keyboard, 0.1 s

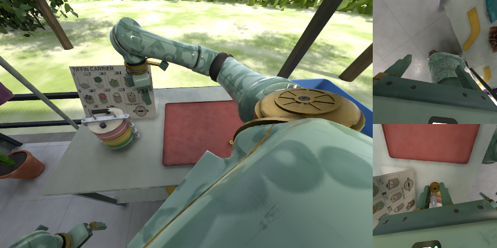R -156 328 388, -1 100 0, 37 0 -93, 24. L -357 617 -58, 0 100 0, 65 0 76, 110. Base. Head -50 52. Camera 1386, 0 78 62, 100 0 0

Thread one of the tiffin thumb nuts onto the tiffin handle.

R> a1 f8 s1 x6
